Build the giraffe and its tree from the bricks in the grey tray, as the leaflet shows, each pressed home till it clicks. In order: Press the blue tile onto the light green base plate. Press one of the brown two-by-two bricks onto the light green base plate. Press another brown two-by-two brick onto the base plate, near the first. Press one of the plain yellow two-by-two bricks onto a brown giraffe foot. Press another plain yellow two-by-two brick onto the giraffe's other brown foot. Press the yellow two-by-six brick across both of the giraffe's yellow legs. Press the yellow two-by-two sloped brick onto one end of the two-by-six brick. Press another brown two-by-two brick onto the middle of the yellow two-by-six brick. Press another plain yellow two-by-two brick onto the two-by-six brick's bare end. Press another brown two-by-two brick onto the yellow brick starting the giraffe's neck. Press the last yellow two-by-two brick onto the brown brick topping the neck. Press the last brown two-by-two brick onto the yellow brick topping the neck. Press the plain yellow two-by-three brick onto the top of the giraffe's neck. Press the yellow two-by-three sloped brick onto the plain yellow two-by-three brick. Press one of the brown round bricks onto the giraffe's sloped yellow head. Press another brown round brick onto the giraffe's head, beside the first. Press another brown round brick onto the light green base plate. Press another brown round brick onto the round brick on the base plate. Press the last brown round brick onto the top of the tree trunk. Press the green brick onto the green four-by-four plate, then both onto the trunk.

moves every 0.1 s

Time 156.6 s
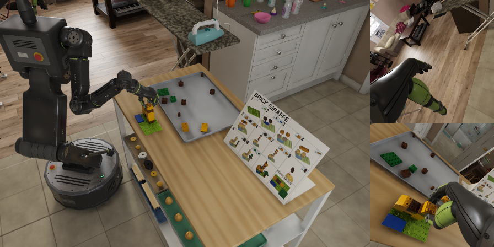C544 R456739538502600501590498544025t515526624i524566625m507567625r490543556l478541551e375733529 L278687700500600500480500402096t515512623i521394624m504394625r487393622l472396602e212678655

R501500500t500499500i500501500m500501500
R501499500t500497500i499503500m500503500
R500498500t500496500i499505500m501505500
R500496500t500495500i499508500m500507500r500500503l500499504
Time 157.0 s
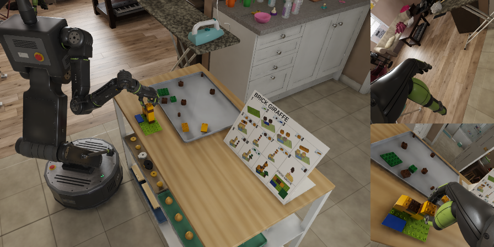C544 R457738538501600501590499544034t515522624i524570626m507571625r490543556l478541551e375732529 L278686700500600500480500402096t515512623i521394624m504394625r487393622l472396602e212678655

R501487502i500505500m500504500r500499504l500499503
R503479507500498500500t500498500m499502500r500498507l501498506
R508481522500490500500r500499504l500500503
R514489537500480500500t500499501i500501500m499502501r500500504l500500503
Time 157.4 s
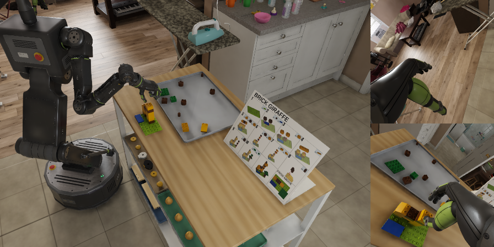C544 R458732543501600501587498550040t515519624i524574626m506574625r490541562l478540556e380730526 L278686700500600500480500402096t515512623i521394624m504394625r487393622l472396602e212678655

R517499542500473501500r500500502l500500502
R516508540499470501500m500501500r500500502e531497504
R514514536499469500500r500500502
R512518534500469500500l501500501
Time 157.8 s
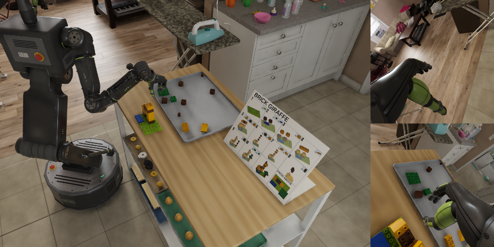C544 R465735560500600500557500582043t515518625i524575626m506576625r490541565l478540558e394728527 L279686700500600500480500402096t515512623i521394624m504394625r487393622l472396602e212678655

R511523532500469500500r500499501
R512526531500470500500
R511528530500473500500l500499501
R510529527500478499500
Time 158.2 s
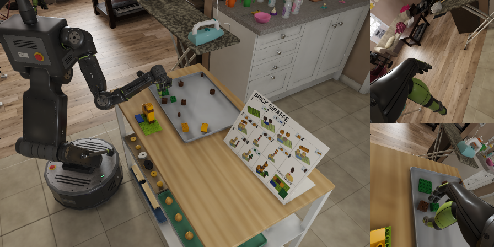C544 R471748575499600500511501599043t515518625i524575626m506575625r490540566l479539559e405726530 L279686700500600500480499402096t515512623i521394624m504394625r487393622l472396602e212678655

R507524519501487499500
R503517510501495500500
R501508504
hold
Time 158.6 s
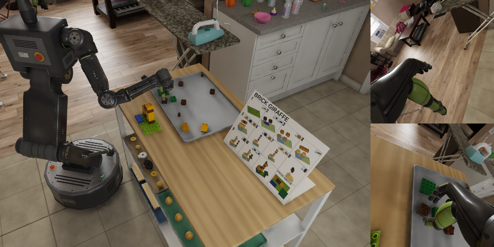C544 R472755579499600500503500600043t515518625i524575626m506575625r490540566l478539560e408727533 L279686700500600500480499402096t515512623i521394624m504394625r487393622l472396602e212678655

R499499500500500499500
hold
R499500500
R499506501
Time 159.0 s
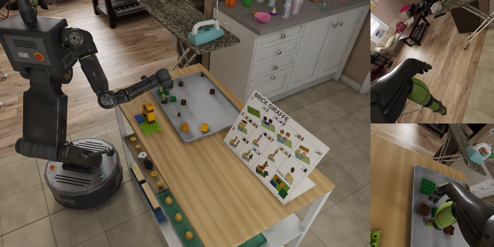C544 R472755579500600500502500600043t515518625i524575626m506575625r490540566l478539560e408727533 L279686700500600500480499402096t515512623i521394624m504394625r487393622l472396602e212678655

R499513502
R500516501
R500515500t500507500i500494500m500494500
R500511500t500513500i500487500m500488500
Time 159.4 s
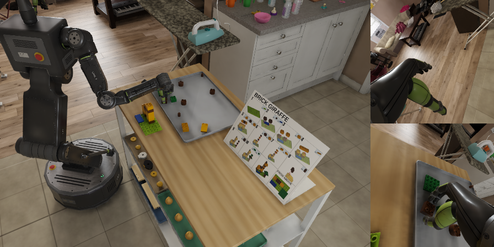C544 R472762580500600500503500600036t515521625i524572626m506572625r490540566l478539560e406729534 L279686700500600500480499402096t515512623i521394624m504394625r487393622l472396602e212678655

R499506500t500512500m500488500
R499502500t500509498i500496499m500497499l501501499
Rt502520493i499492497m500493496r500500497l501501498
Rt503531488i498487495m499488494l501500497
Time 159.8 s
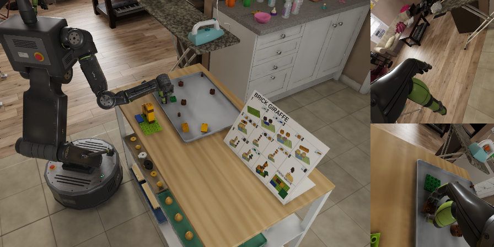C544 R472763580500600500503500600027t515526625i524568626m506568625r490540565l479539559e406729535 L278686700500600500480499402096t515512623i521394624m504394625r487393622l472396602e212678655

R499499500i498486495r500500497l501500497
R499488500t504530488i498485495m499486494r500500497
R499474498500502500500r500500497l500500498
R497461491500510500500r500500497l500500498e498497494
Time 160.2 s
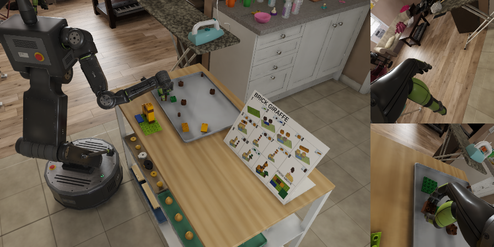C544 R472755579500600500506500600025t515527624i524568625m506568625r490540561l479539555e406728534 L279686700499600500480499402096t515512623i521394624m504394625r487393622l472396602e212678655

R493454482500519500500
R489454473500526500500r500501497l500501498
R487457468500530500500
R486462465501532500500
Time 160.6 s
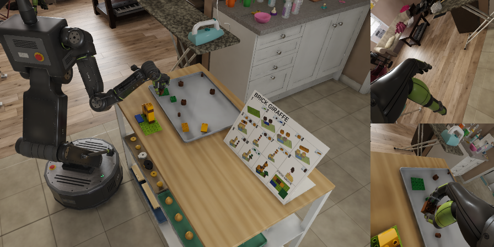C544 R467736567501600501545499589025t515527624i524568625m506568625r490541558l479540553e400727529 L278686700500600500480499402096t515512623i521394624m504394625r487393622l472396602e212678655

R485467463501532500500t503529489r500501498l500501498e473491480
R484474459500531501500e469489478
R482480455500530501500
R482491455500526500500r499502499l500501499
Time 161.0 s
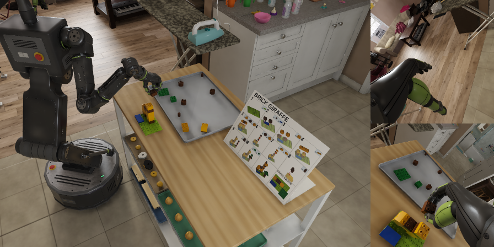C544 R461726550501600501577499563025t515527624i524568625m506568625r490541556l478541551e387724521 L278686700500600500480500402096t515512623i521394624m504394625r487393622l472396602e212678655

R484501460500520500500
R490509475500512500500
R496513490
R499510498
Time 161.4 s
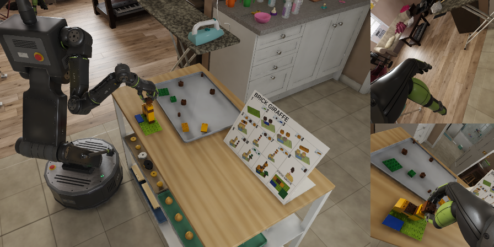C544 R456730538501600502588498547025t515527624i524568625m506568625r490543556l478542551e376726522 L278686700500600500480500402096t515512623i521394624m504394625r487393622l472396602e212678655

hold
hold
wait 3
R501500501
hold
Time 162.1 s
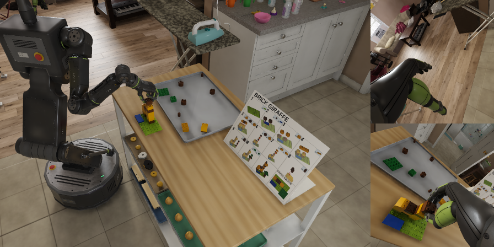C544 R456730538501600501588499547025t515527624i524568625m506568625r490543556l478542551e376726522 L278686700500600500480500402096t515512623i521394624m504394625r487393622l472396602e212678655

R501499501
hold
hold
R500503500500501500500
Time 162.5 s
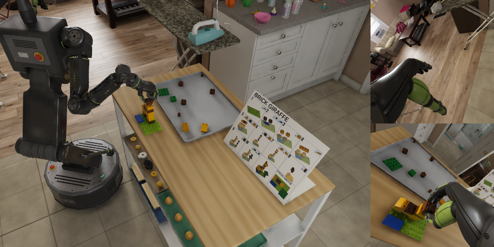C544 R456730538501600501588499547025t515527624i524568625m506568625r490543556l478542551e376726522 L278686700500600500480500402096t515512623i521394624m504394625r487393622l472396602e212678655

R500507500
R500506500
R500504500
R499502499502500499500
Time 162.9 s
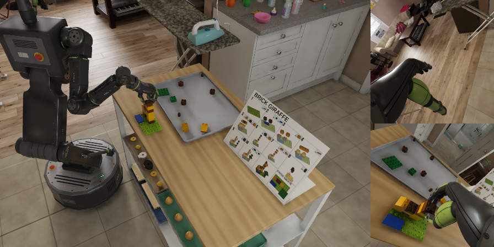C544 R456733538501600502589498546025t515527624i524568625m506568625r490543556l478542551e375727523 L278686700500600500480500402096t515512623i521394624m504394625r487393622l472396602e212678655

R499500499503501498500
R501499499502500501500
R503500501500499505500
R502500503496500504500
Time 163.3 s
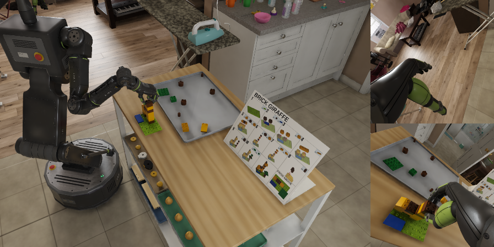C544 R456733538498600503589500546025t515527624i524568625m506568625r490543556l478542551e375727523 L278686700500600500480500402096t515512623i521394624m504394625r487393622l472396602e212678655

R500500505494501500500
R497500503496500496500
R496500499501498494500
R499500497505500497500
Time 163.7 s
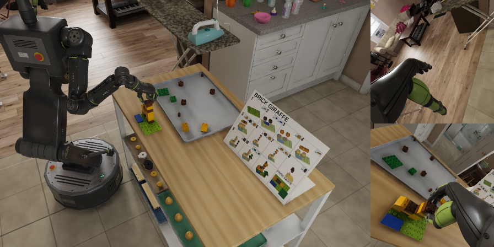C544 R455733538504600501588496547025t515527624i524568625m506568625r490543556l478542551e373727523 L278686700500600500480499402096t515512623i521394624m504394625r487393622l472396602e212678655

R502501496507502501500
R503501499502501503500
R502501502497499502500e506500499
R501503503496499501500
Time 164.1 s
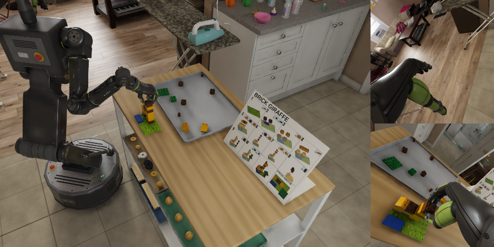C544 R456733538501600502589498546025t515527624i524567625m506568624r490543556l478542551e374728523 L278686700500600500480500402096t515512623i521394624m504394625r487393622l472396602e212678655

R501505502
R500507501
R500510501
hold
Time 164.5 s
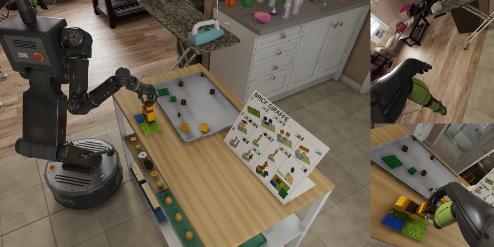C544 R456734538502600501589498546025t515527624i524567625m506567624r490543556l478542551e374728524 L278686700500600500480500402096t515512623i521394624m504394625r487393622l472396602e212678655

hold
hold
R501505501t501515496i499492498m500493498
R501502501t500501500i500500501m500499500
R501501501t500498500i500502500m500502500
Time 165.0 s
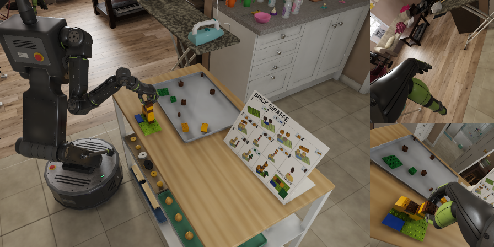C544 R456734538501600501589499546028t515525624i524568626m506568624r490543556l478542551e374728523 L278687700500600500480500402096t515512623i521394624m504394625r487393622l472396602e212678655

R500499501t500497500i500504500m500504500
R500498501t500493499i500507499m500507500r500499502l500499501
R501496500t500493500i500506500m500507501r501497503l501497503
R503486500t500496500i500503500m500503500r500498506l500499504
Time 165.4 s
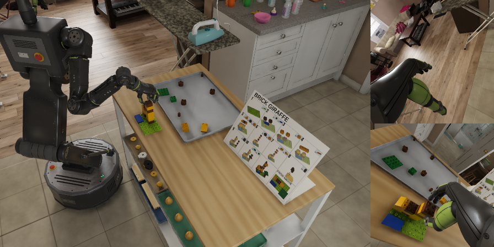C544 R456733538501600501589499546040t515519624i524574625m506575625r490541557l478541552e375727523 L278686700500600500480500402096t515512623i521394624m504394625r487393622l472396602e212678655

R508477499m500500501r500499504l501499506
R527482494500503500500l501499505
R547494488500507500500i500501500m500501500r500500502l501499504
R556510486500510500500r500500502
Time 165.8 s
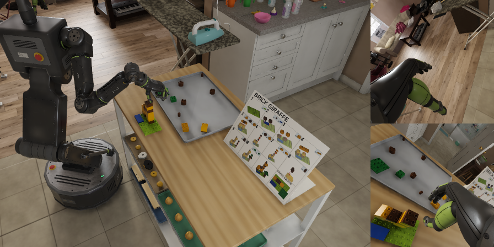C544 R470727534501600502592499540042t515518624i524575625m506575625r490540562l479539558e386722519 L278686700500600500480500402096t515512623i521394624m504394625r487393622l472396602e212678655

R557523485499512500500r500500502e535499509
R553534487499512500500r500500502l500500501
R548540488498512500500r500500502
R540541490498510500500r500500502
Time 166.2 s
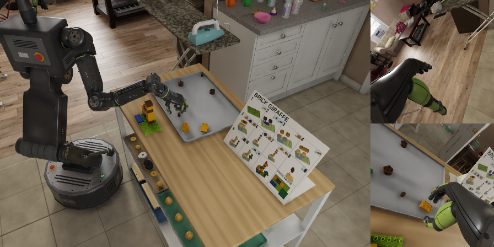C544 R493743528499600501597501523043t515518624i524576625m506576625r490540565l479539559e400722523 L279686700500600500480500402096t515512623i521394624m504394625r487393622l472396602e212678655

R532538492499508499500
R521530495
R510520498499502499500
R504509499
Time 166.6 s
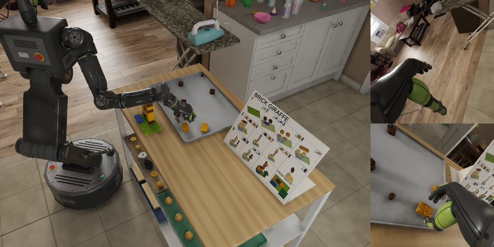C544 R501754526499600500598501517043t515518624i524576625m506576625r490540566l479539560e406723528 L279686700500600500480500402096t515512623i521394624m504394625r487393622l472396602e212678655

hold
R499500500
hold
hold
hold
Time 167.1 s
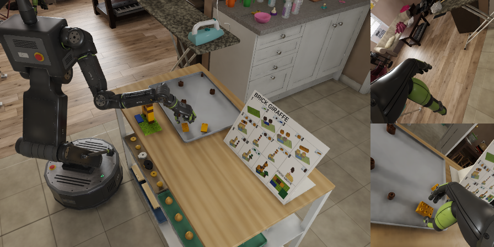C544 R501755526500600500599500517043t515518624i524576625m506576625r490540566l479539560e406724528 L279686700500600500480500402096t515512623i521394624m504394625r487393622l472396602e212678655

R501506502
R503513503
R502516503
R500515502t500505500i500495500m500495500
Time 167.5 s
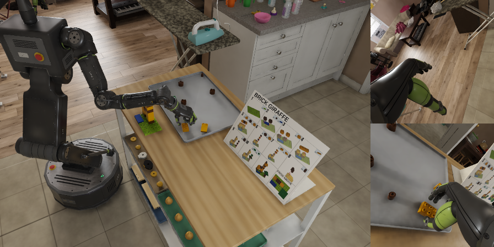C544 R502760527500600500599500517043t515518624i524576625m506576625r490540566l479539560e406725529 L279686700500600500480500402096t515512623i521394624m504394625r487393622l472396602e212678655

R499511500t500511500i500489500m500489500
R499506500i500489500m500489500
Rt500501500i500499500m500499500
Rt502510497i499497498m500497498r500500499l500500499
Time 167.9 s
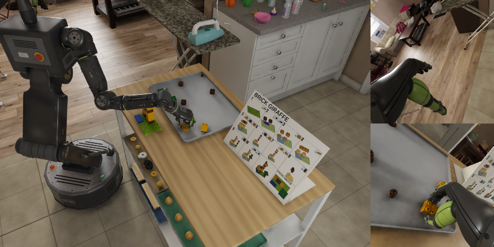C544 R502763527500600500599500517029t514524624i524568626m506568625r490540566l479539560e406726530 L278686700500600500480500402096t515512623i521394624m504394625r487393622l472396602e212678655

Rt503523493i498491497m500491496r500500497l501500497
R500498500t504530490i498486496m500486495
R500487501t503528490i498486496r500500497l501501497
R498474501t503528490i498484496m499485495r500500497l501500497
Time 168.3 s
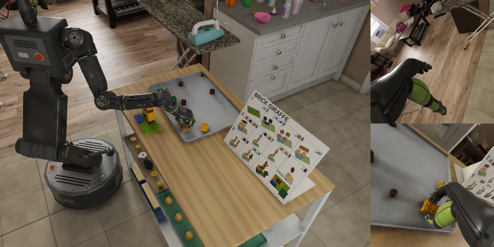C544 R502763526500600500599500517026t515528624i523569625m506568625r490540563l479539557e406725530 L279686700500600500480500402096t515512623i521394624m504394625r487393622l472396602e212678655

R491461503500498500500l500500498
R482453505500495500500m499485494r500500497l500500498
R471450507500493500500t503529489l500500498
R463451509501491500500r500501497l500501498
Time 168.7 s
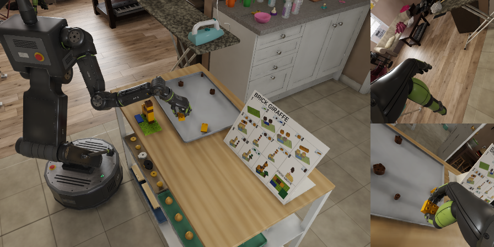C544 R495743528500600500597500523026t515527624i523568625m506568625r490540559l479540554e402722524 L279686700499600500480500402096t515512623i521394624m504394625r487393622l472396602e212678655

R458453510501490500500e482495488
R454457511501490500500
R450466513501490501500t502529489i499484495r500501499l500501499
R446476514500490501500
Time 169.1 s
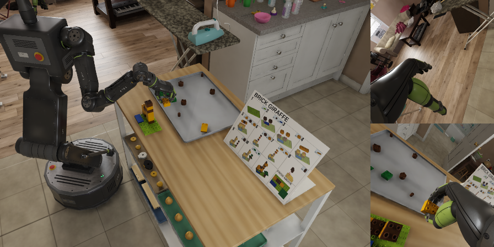C544 R475725533501600500593499537026t515527624i523568625m506568625r490541557l478541552e393720519 L278686700500600500480500402096t515512623i521394624m504394625r487393622l472396602e212678655

R449489513500492501500
R457500510501495501500r499501499l500501499
R473509507501497501500
R488513504
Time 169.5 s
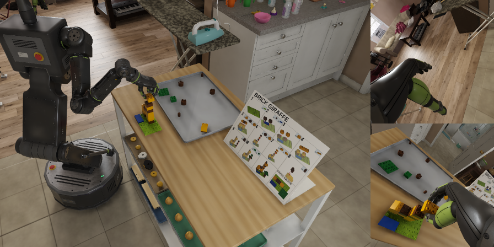C544 R457724537501600500589499545025t514527624i524568625m506568625r490542556l478542551e380723520 L278686700500600500480500402096t515512623i521394624m504394625r487393622l472396602e212678655

R497509502
hold
hold
hold
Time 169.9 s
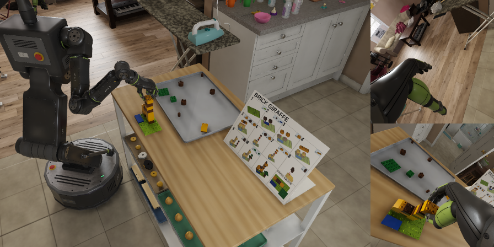C544 R456726538501600501589499545025t514527624i524568625m506568625r490542556l478542551e378725520 L278686700500600500480500402096t515512623i521394624m504394625r487393622l472396602e212678655

R500505500
R500510500
R502507500500501502500e502504504
R503501501500501503500e507500500
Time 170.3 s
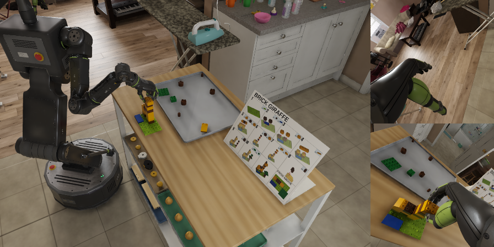C544 R456729538500600501589500545025t514527624i524568625m506568625r490542556l478542551e378726522 L278686700500600500480500402096t515512623i521394624m504394625r487393622l472396602e212678655

R501500502498500501500
R498500502497499497500
R497501500500500495500
R498500497504501495500
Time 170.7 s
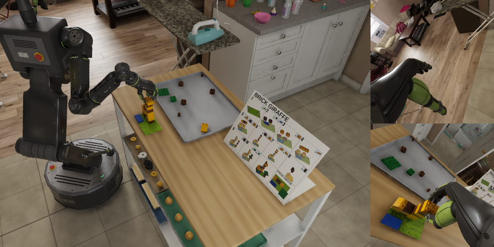C544 R456729538501600499589499545025t514527624i524568625m506568625r490542556l478542551e376727522 L278686700500600500480500402096t515512623i521394624m504394625r487393622l472396602e212678655

R501500497505500500500
R504501499503499505500
R504501502498500506500
R502501505495501504500
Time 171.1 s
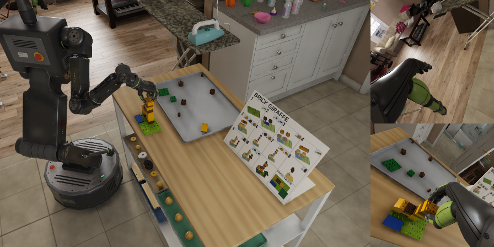C544 R456729537500600503589499545025t514527624i524567625m506568625r490542556l478542551e378725521 L278686700500600500480500402096t515512623i521394624m504394625r487393622l472396602e212678655

R500501503497501500500
R498502500501500497500
R498503499501499497500
R499506500
